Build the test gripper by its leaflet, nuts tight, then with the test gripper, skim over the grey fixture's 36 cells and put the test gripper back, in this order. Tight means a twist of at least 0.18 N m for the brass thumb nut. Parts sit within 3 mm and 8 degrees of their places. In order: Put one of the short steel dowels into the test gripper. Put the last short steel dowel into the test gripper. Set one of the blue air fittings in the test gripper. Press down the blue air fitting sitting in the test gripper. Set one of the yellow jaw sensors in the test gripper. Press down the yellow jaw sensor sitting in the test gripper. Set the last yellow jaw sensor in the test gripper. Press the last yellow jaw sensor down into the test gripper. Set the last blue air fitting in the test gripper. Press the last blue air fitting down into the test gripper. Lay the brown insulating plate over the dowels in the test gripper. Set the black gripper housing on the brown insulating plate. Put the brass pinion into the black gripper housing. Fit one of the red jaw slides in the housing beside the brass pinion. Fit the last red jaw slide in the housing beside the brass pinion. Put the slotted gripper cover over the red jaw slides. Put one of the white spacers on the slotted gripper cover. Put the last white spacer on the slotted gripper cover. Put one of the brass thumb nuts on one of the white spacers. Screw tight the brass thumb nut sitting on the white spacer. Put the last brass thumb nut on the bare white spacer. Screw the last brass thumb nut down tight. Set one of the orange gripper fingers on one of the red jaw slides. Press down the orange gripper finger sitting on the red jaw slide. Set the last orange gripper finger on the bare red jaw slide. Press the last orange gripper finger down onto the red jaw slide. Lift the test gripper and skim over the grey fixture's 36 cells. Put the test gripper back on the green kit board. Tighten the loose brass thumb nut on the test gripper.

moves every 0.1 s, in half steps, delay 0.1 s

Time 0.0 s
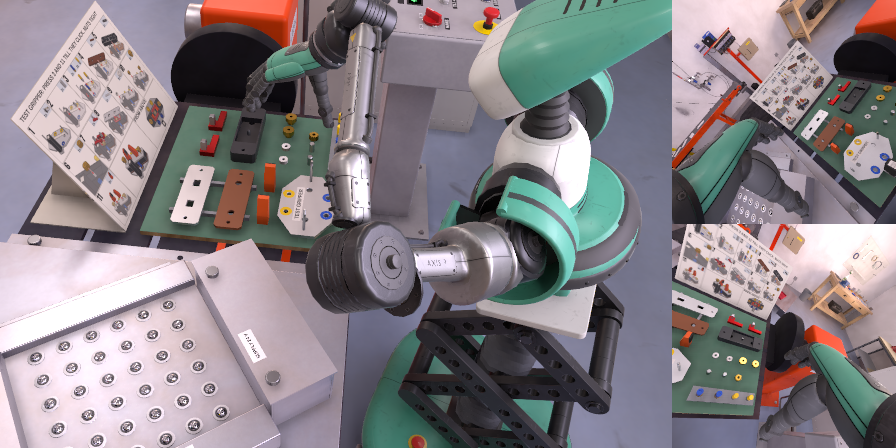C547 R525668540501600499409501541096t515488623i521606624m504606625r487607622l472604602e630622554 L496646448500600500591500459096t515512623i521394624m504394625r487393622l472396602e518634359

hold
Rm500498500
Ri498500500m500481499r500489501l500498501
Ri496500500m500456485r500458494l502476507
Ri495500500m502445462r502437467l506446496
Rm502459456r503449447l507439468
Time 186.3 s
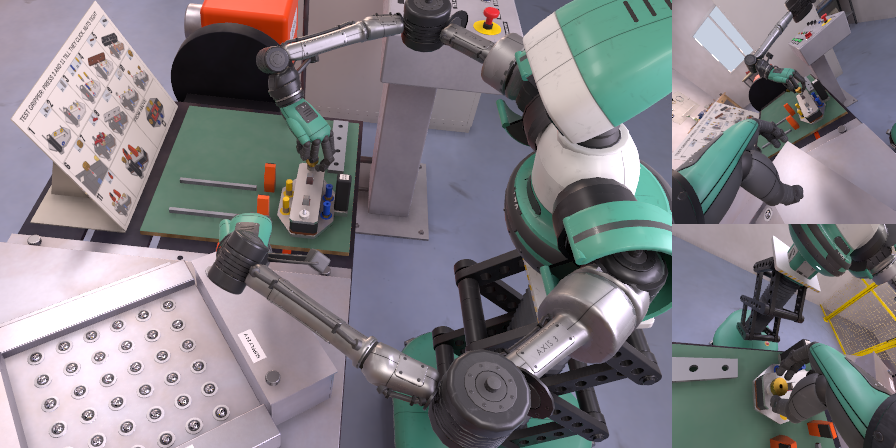C547 R506715497499600499586500450026t515526624i524566626m506568625r490540566l478539560e556657538 L485694410499598520502520402067t515494625i524412626m506412625r490460566l479461559e553659333

Rt500499500i500494500m500495500
R503500500i500494500m500495500
Ri500499500m500495500
Rm500495500
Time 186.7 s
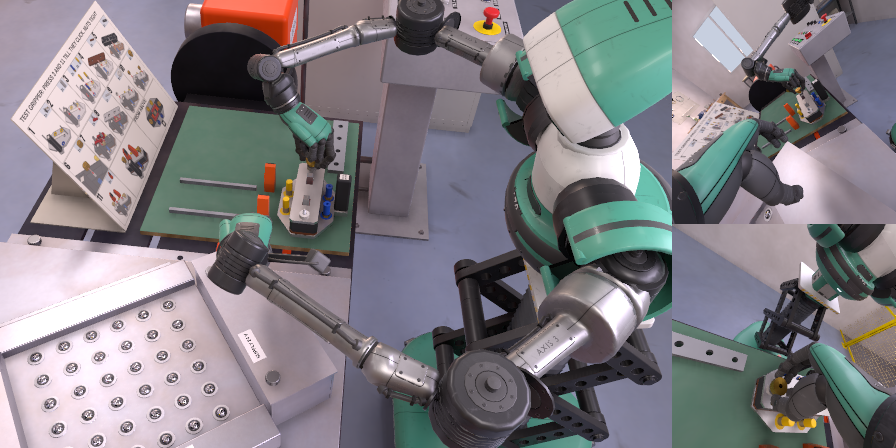C547 R506715497500600499592500462021t515525625i524562626m506562625r490540566l478539560e555656537 L485694410499598520502520402067t515494625i524412626m506412625r490460566l479461559e553659333

Rm500495500
Ri500500499m500495500
R500500500500516500500t500506499i499495499m500498499
R500500500500540500500t501510498i499493498m500497497r500500497l501501498
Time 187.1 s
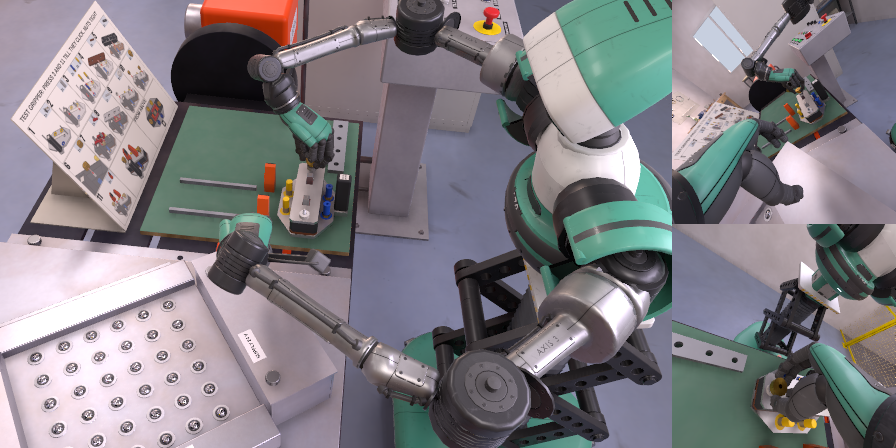C547 R506715497500600500592500461020t515525625i524562626m506558626r490540566l478539560e556656537 L485694410499598520502520402067t515494625i524412626m506412625r490460566l479461559e553659333

R499500501500572500500t501512497i499493498m500497497l501501497
R499498501500598500500t502512497m500495497r500500497e559498557
R500498503499614501500t503513497i499493498r500500497l501500497
R499498504499618501500t504514497m499494498r500500497
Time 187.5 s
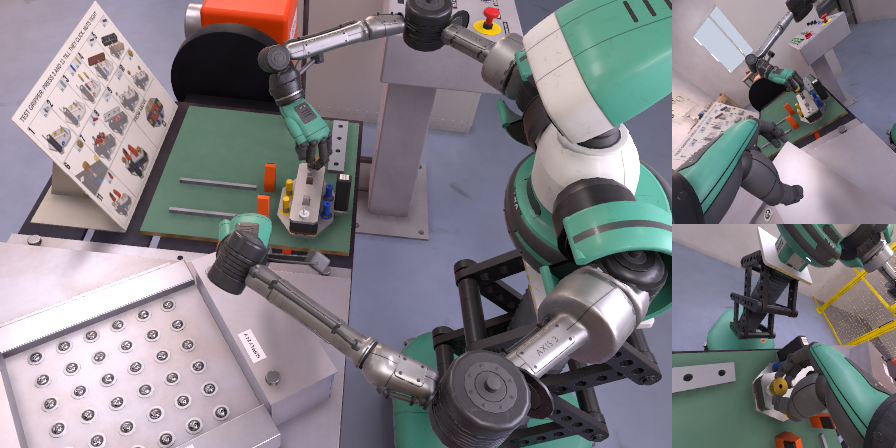C547 R505715497501600501555500417017t513527624i524560625m507558625r490540563l479540557e566657548 L485694410499598520502520402067t515494625i524412626m506412625r490460566l479461559e553659333

R499498504500618500500l500500498e590496557
R499498504500618500500i498492497m499493497r500501497l500500498
R500500503499612501500i498491497l500501498
R501500501497600503500r500501497l500501498
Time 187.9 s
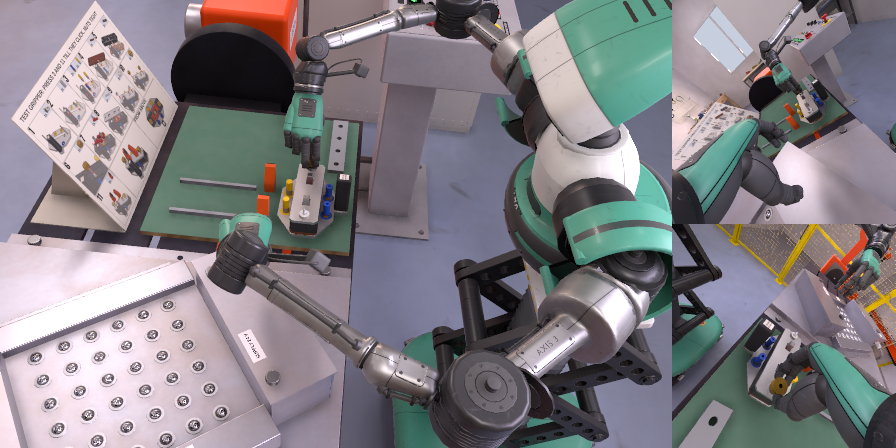C547 R505715498502600501472502404016t514528624i524561626m506558625r490540559l479540554e584657558 L485694410499598520502520402067t515494625i524412626m506412625r490460566l479461559e553659333

R501498501500592503500
R501498501501588501500t504513496r500501498l500501498
R501500501500586503500
R503500500500586503500e504494501
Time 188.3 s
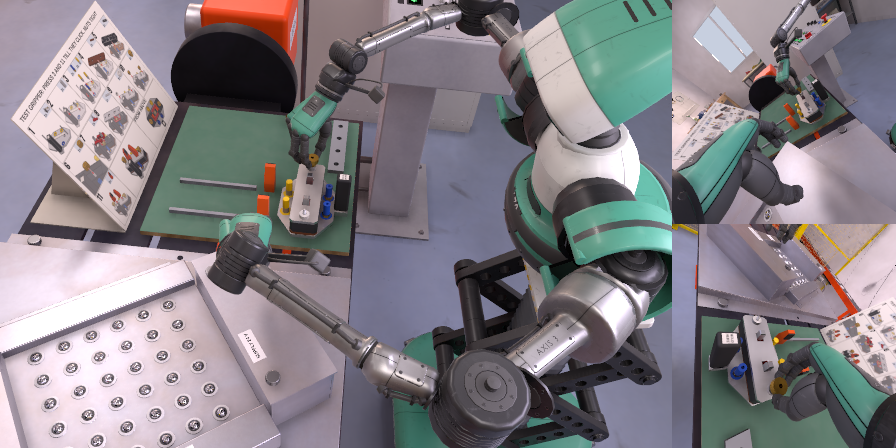C547 R505715498502600500418502443016t514528624i524561625m506558625r490541557l478541552e592657561 L485694410499598520502520402067t515494625i524412626m506412625r490460566l479461559e553659333

R503500500500590500500r500502499
R501500499500594500500
R501500499501602499500
R501500499503610500500t504512497i498492497m500496498
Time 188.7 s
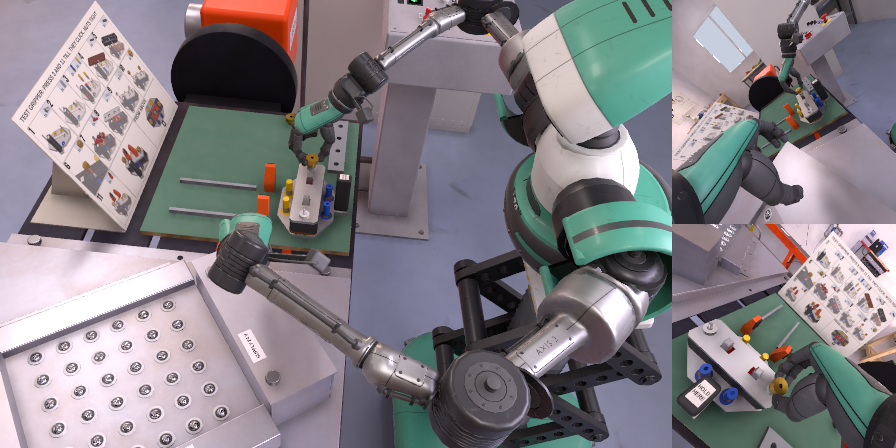C547 R505716499502600499400502507016t514528624i524560625m506558625r490543556l478541551e586655559 L485694410499598520502520402067t515494625i524412626m506412625r490460566l479461559e553659333

R501498499503596500500t502505499i499497499m500498499
R501498499503574500500t500499500i500501500m500501500
R500498497503544500500i500501500m500501500
Rt501499500i500502500m500502500
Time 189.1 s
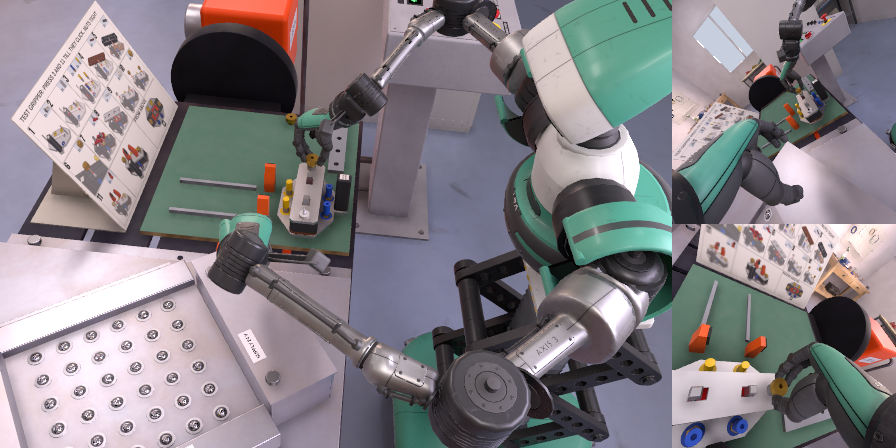C547 R505716499501600499424502564019t513526624i524561625m506559625r490543556l478541551e573654552 L485694410499598520502520402067t515494625i524412626m506412625r490460566l479461559e553659333

R501498499500484500500t501498500i500503500m500502500
R500500500500456500500t501496500i500505500m500505500r500499501
R500500500500424500500t501495500i500507500m500510500r500498503l501498503
R499500499500398500500t501498500r500497504l501498505
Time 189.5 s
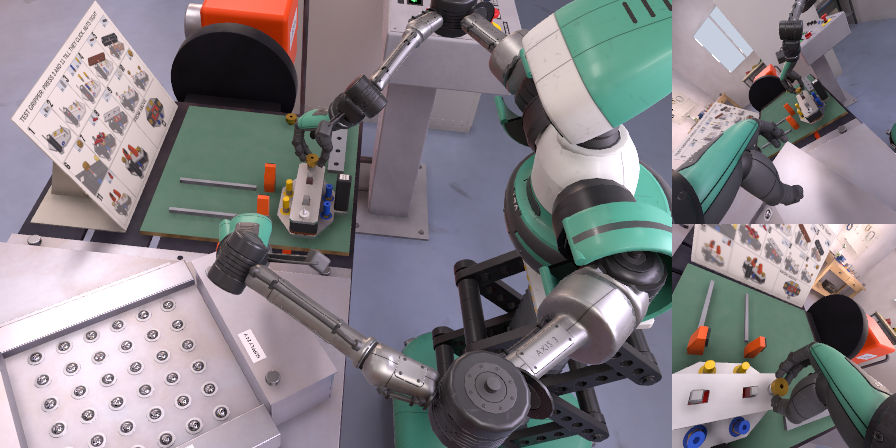C547 R505716499502600499413502549026t514523624i524565625m506563625r490543556l478541551e579656556 L485694410499598520502520402067t515494625i524412626m506412625r490460566l479461559e553659332

R500498500500394500500t501501500m500505500r500499506l500499504
R500498500499400501500r500499504l500500502
R499500499499404501500l500500502
R499498499499408501500m501500500r500500502e517494506
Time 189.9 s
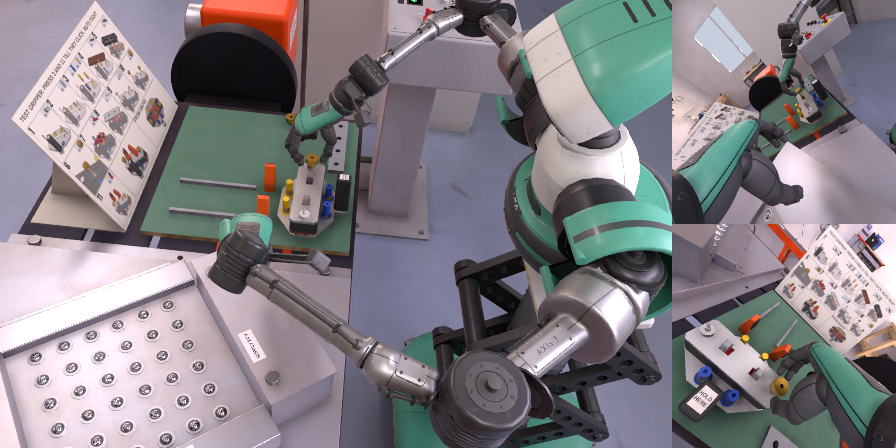C547 R505716498502600501403502476032t515523624i524570625m506570625r490540562l478540556e591658561 L485694410499598520502520402067t515494625i524412626m506412625r490460566l479461559e553659332

R500496500497412500500l500500502
R500496500497412500500r500500502l500500502
R500500500497410500500r500500502
R499500499497408500500
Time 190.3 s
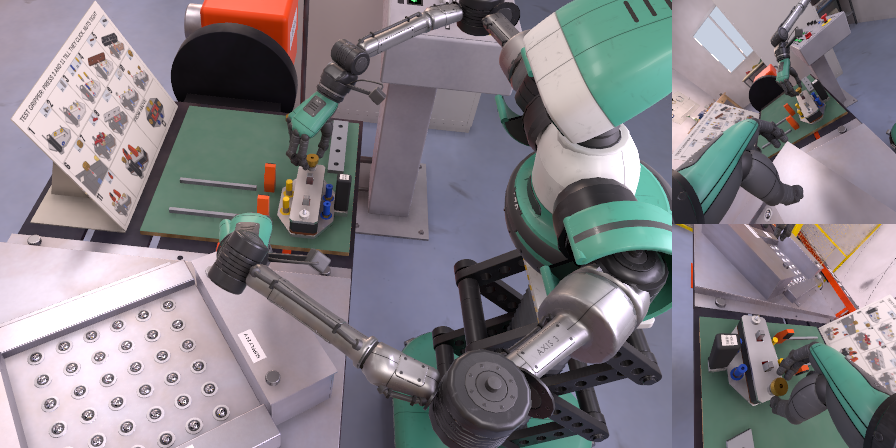C547 R505715498501600501438502421032t515523624i524570625m507570625r490540564l478539558e588657560 L485694410499598520502520402067t515494625i524412626m506412625r490460566l479461559e553659333

R501500499499398499500l501500501
R503500497500388500500
R504498496500382500500e413500452
R504498496499382499500
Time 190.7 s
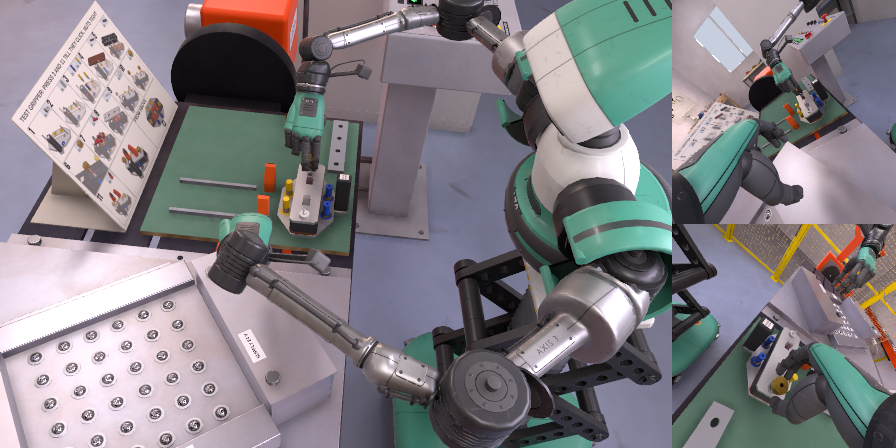C547 R505716498500600500511500401032t515523624i524570625m507570625r490540566l479539559e573658552 L485694410499598520502520402067t515494625i524412626m506412625r490460566l479461559e553659333

R503498497501382499500e411498433
R503500497501386499500t500502500i500497500m500497500
R501500499501406499500t500504500i500495500m500495500e445492445
R501500499503432497500i500495500
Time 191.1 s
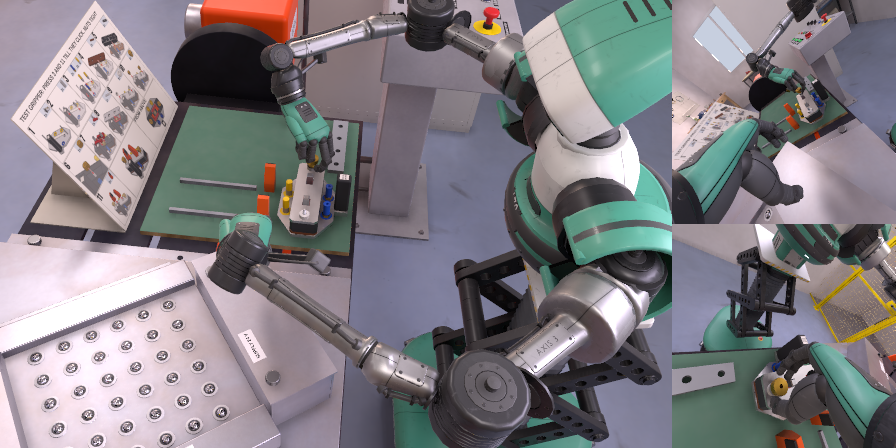C547 R506715497500600499581500442029t515524624i524568625m507569625r491540566l479539559e558658540 L485694410499598520502520402067t515494625i524412626m506412625r490460566l479461559e553659333

R501498501503464500500t500504500i500495500m500495500
R501500501503492500500t500499500i500495500m500495500
R501498501501522499500i500495500m500495500
R500500500500550500500i500499500m500495500
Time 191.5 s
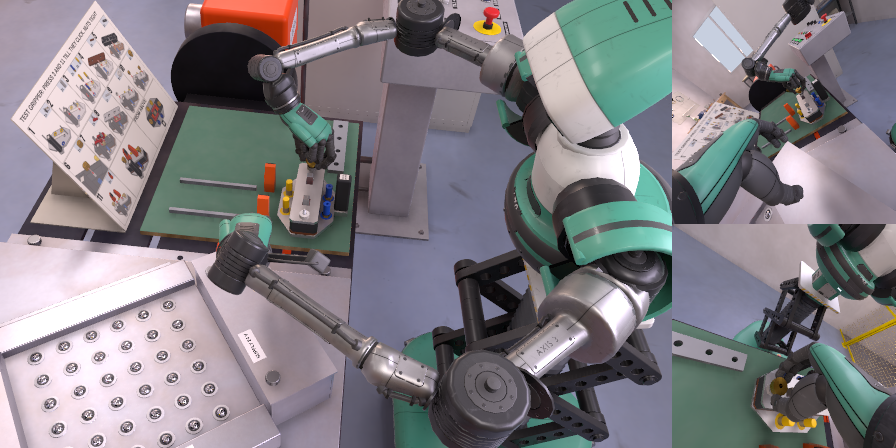C547 R506715497500600500591500459022t515525624i524563626m507562625r491540566l479539559e556657538 L485694410499598520502520402067t515494625i524412626m506412625r490460566l479461559e553659333

R500500500500580500500m500495500
R499498501500604500500m500495500e565500560
R499498504500616500500t500504499i500497499m499499499
R499498504500618500500t501510498i499494498m499496497r500500498l500500498e586496561
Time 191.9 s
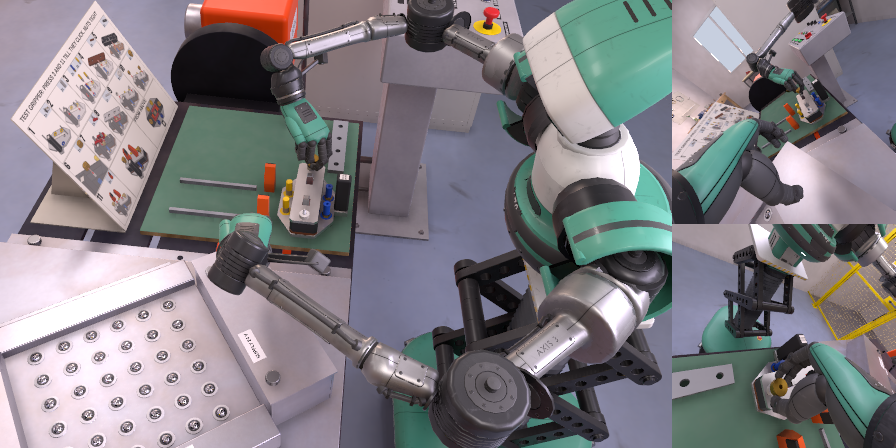C547 R506715497500600501549500413022t515524624i524562626m507559626r491540566l479539559e568658549 L485694410499598520502520402067t515494625i524412626m506412625r490460566l479461559e553659333

R499500504499618501500t502515497i499492498m499493496r500500497
R497498503499618501500m500491496l500500497
R499498504499608501500i498492498r500500497
R500498503499596501500r499500497l501501498
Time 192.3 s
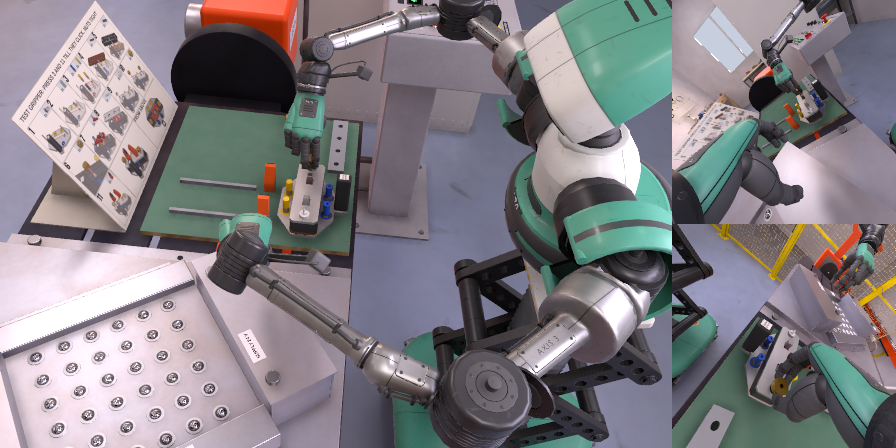C547 R505716498502600501466501406017t515528624i524561626m506560625r491540563l479539557e585658559 L485694410499598520502520402067t515494625i524412626m506412625r490460566l479461559e553659333

R500498503500592503500l501501498
R500500503500590503500r500500497l500501498
R499500501500588503500e513490504
R501500501501588501500r500501497l500500498
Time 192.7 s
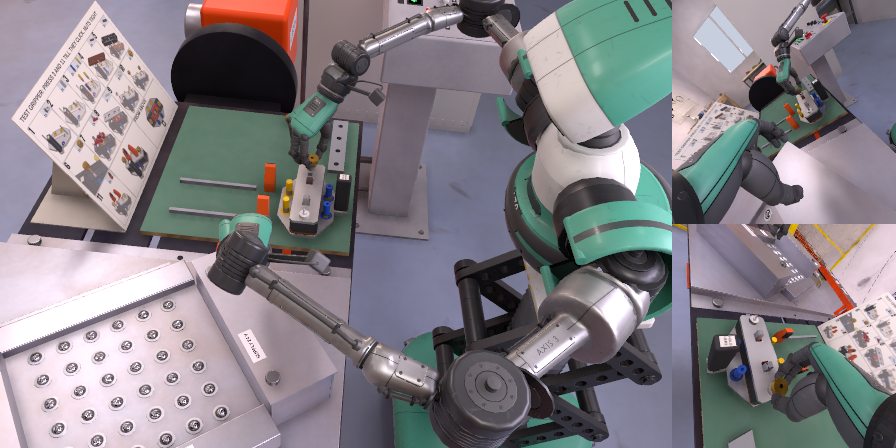C547 R505716498501600500415501448017t515528624i524561626m507560625r490540559l479541554e592657561 L485694410499598520502520402067t515494625i524412626m506412625r490460566l479461559e553659333

R501500501501592499500
R501500501500598500500l500501498
R501500501500606500500
R503500500503606500500t501508498i499495498m499495498r500501499l500500499
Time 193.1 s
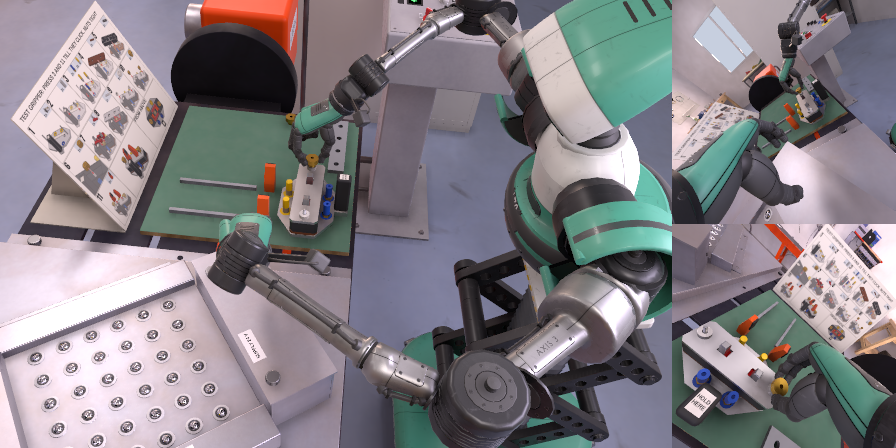C547 R505716499502600499401502515017t515527624i524560626m507559625r490541557l478541552e584656558 L485694410499598520502520402067t515494625i524412626m506412625r490460566l479461559e553659333

R501500499503588500500t500502500i500499500m500499500r500500501l500499501e421486460
R501500499503562500500t500499500i500501500m500501500r500500501
R503498500501532499500t501499500i500502500m501502500
Rt501498500i500502500
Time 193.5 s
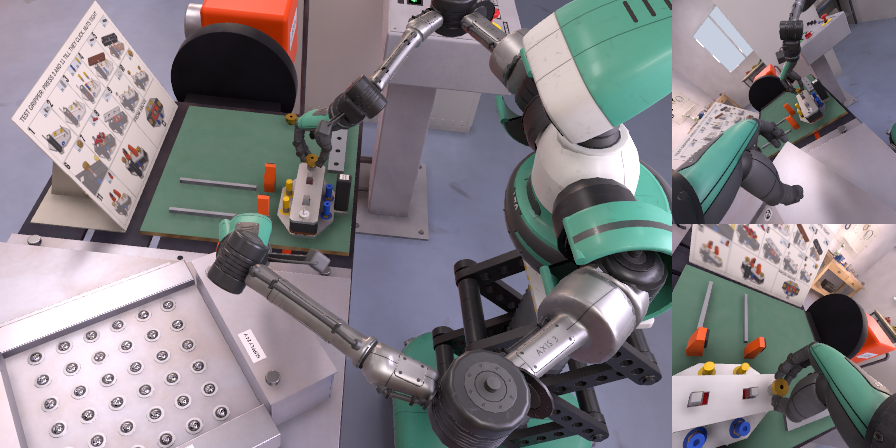C547 R505716499500600499425501566020t514526624i524561626m506561626r490541558l478540553e573654552 L485694410499598520502520402067t515494625i524412626m506412625r490460566l479461559e553659333

Rt501498500i500503500m500502500
R500500500501500499500t500495500i500508500m500508500r500499502l501500501
Rt500497500l501498503
Rt501500500i500505500l501498503
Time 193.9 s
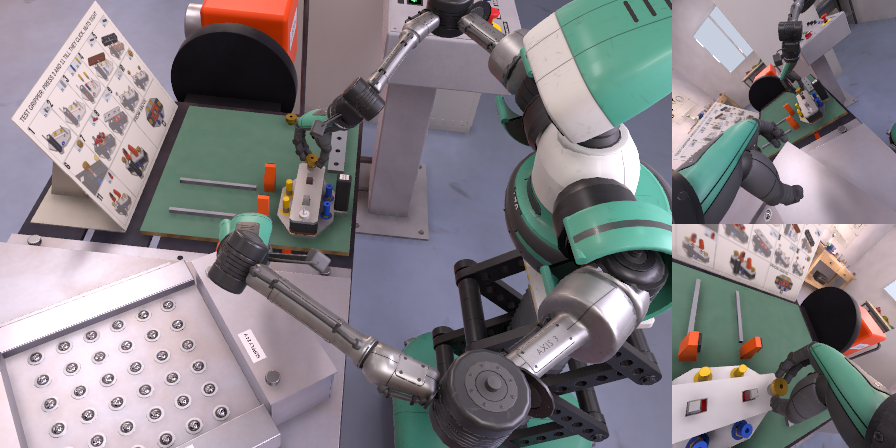C547 R505716499501600499426501567029t515522624i524567626m507566626r490541559l478540553e572654552 L485694410499598520502520402067t515494625i524412626m506412625r490460566l479461559e553659333

R501500499500492500500t500502500i500501500r500500502l501498503
R501500499500470500500t500502500r500500502l500500502
R500500500500444500500l500500502
R499500501499414499500r500500502
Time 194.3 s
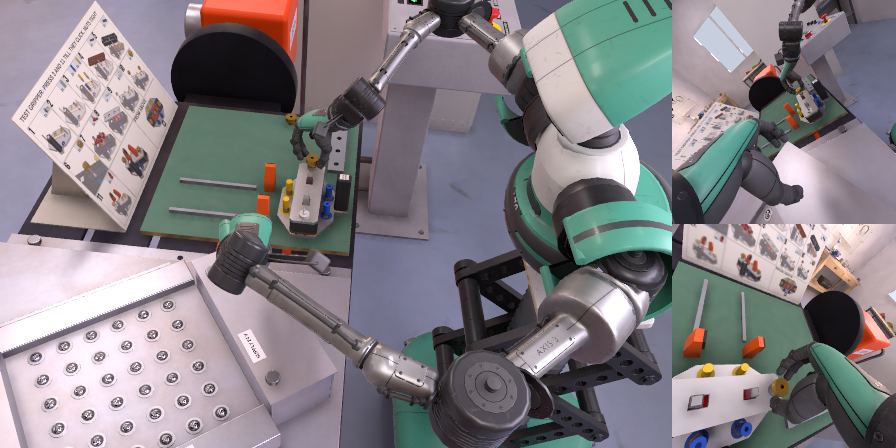C547 R505716498502600500417502555031t515523624i524570626m507570626r490540562l479538557e577655555 L485694410499598520502520402067t515494625i524412626m506412625r490460566l479461559e553659333

R500500500497396500500r500500502l500500502
R500498500499396501500r500500502
R500498500500402503500r500500502
R499498499497406503500r500500502l500501501e528498509
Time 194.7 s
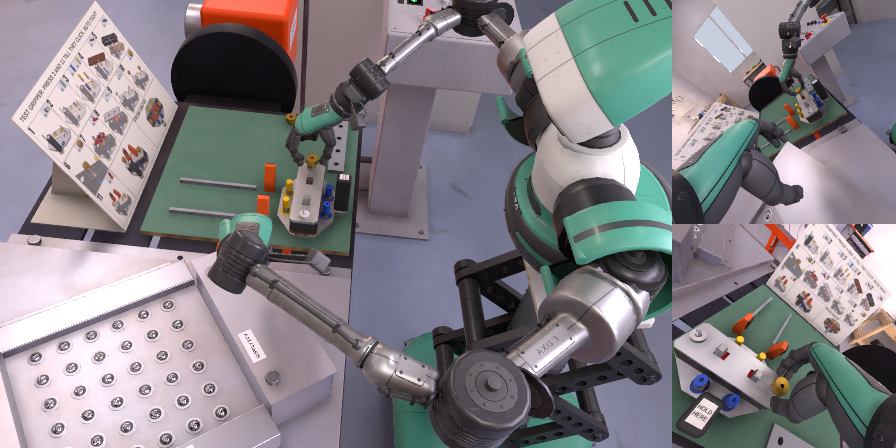C547 R505716498502600501401502486031t515524624i524570626m507570626r490540564l478538559e591658561 L485694410499598520502520402067t515494625i524412626m506412625r490460566l479461559e553659333

R499496499496410501500
R499494501497412500500
R500498500499412501500
R499498499497410500500
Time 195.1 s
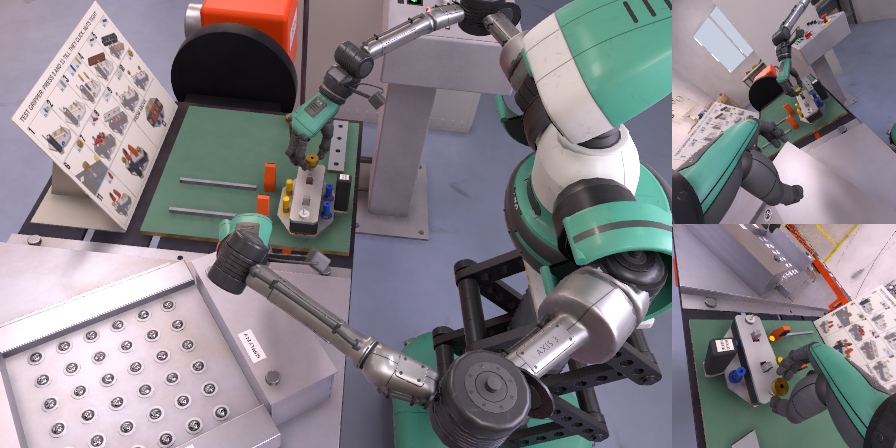C547 R505716498502600501431502428031t515524624i524570626m507570626r490540566l478539560e590657560 L485694410499598520502520402067t515494625i524412626m506412625r490460566l479461559e553659333

R500500497499404499500
R501498499499394499500
R503498497499386499500e415498457
R504498496499382499500
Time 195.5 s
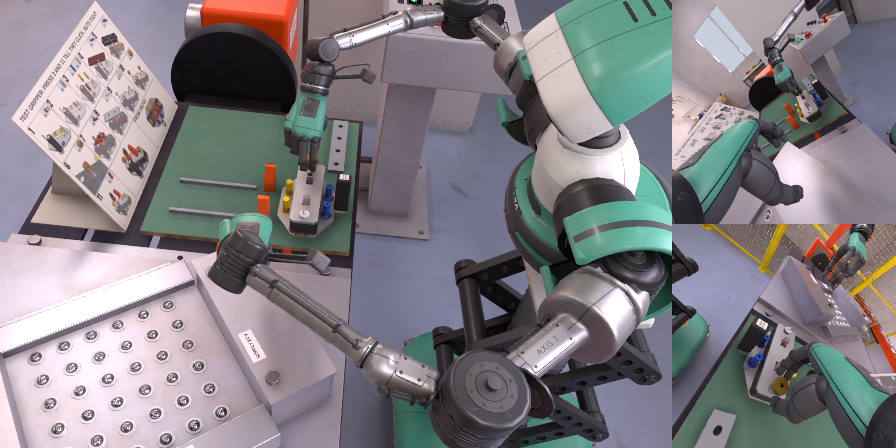C547 R505716498501600501498501400031t515524624i524570626m507570626r490540566l478539560e575657554 L485694410499598520502520402067t515494625i524412626m506412625r490460566l479461559e553659333

R503498497500382500500
R503500497500382500500e417498433
R501500499501392499500t500505500i500494500m499494500
R500498500503416500500
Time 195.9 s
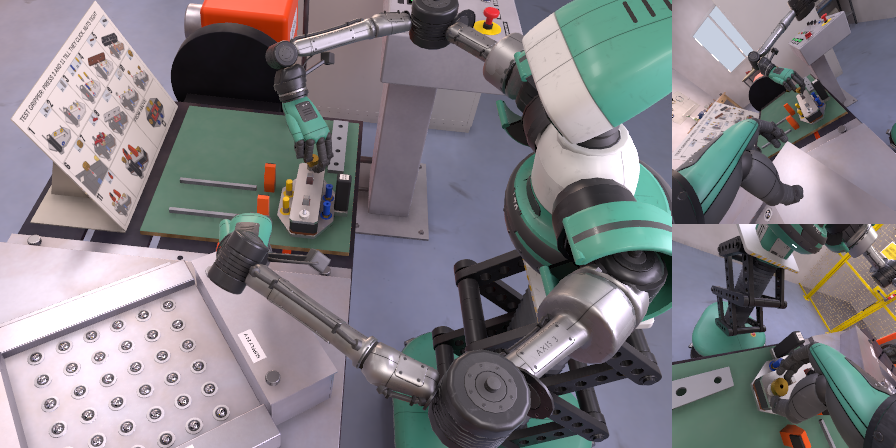C547 R506716497500600499575500433031t515524624i524570626m507570626r490540566l478539560e559657541 L485694410499598520502520402067t515494625i524412626m506412625r490460566l479461559e553659333

R501498499503446500500i500493499m500494499
R503498500503474500500t500499500i500493500m500494500
R501500501501504499500m500494500e497494497
R500500500501532499500i499500500m500495500
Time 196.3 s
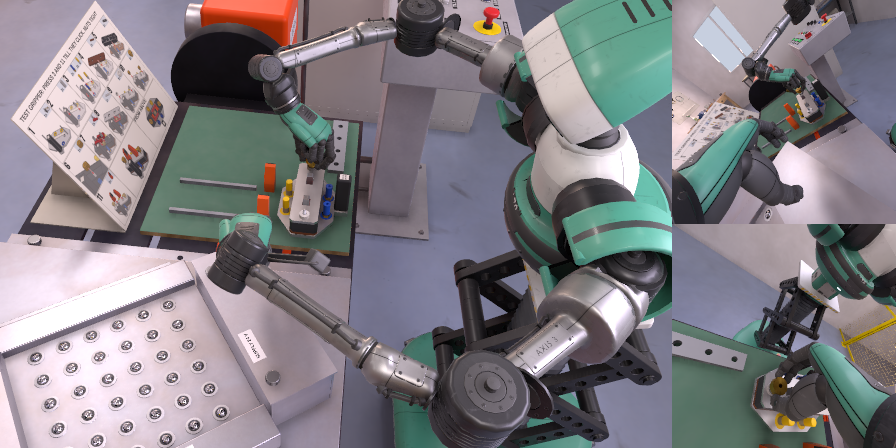C547 R506716497500600499592500461021t515525625i524562626m506561626r490540566l478539560e556657538 L485694410499598520502520402067t515494625i524412626m506412625r490460566l479461559e553659333

R500498500501562499500t500502499i499499499m500499499
R499500501500592500500t500508498i499494498m500497498l501500499
R497498503500610500500t501513497i499491498m500496498r500500497l501500497e570498563
R499498504500618500500t502515496i499490497m500493497
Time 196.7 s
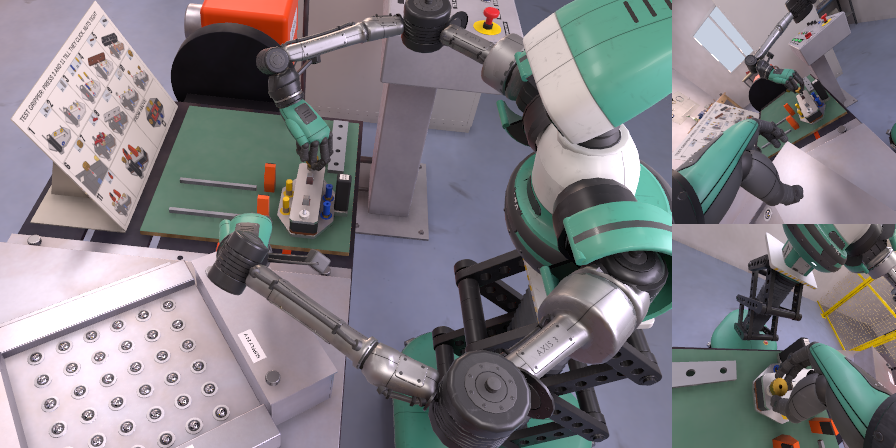C547 R506716497500600500560500420018t514527624i524561626m506559625r490540565l479539559e565657547 L485694410499598520502520402067t515494625i524412626m506412625r490460566l479461559e553659333

R499498504500618500500t503514497r500500497l501500497
R499500504499618501500t504513497m499493497r500500497l501500498e592496553
R499498504499614501500l500500498
R500498503499604501500r500500497l500500498
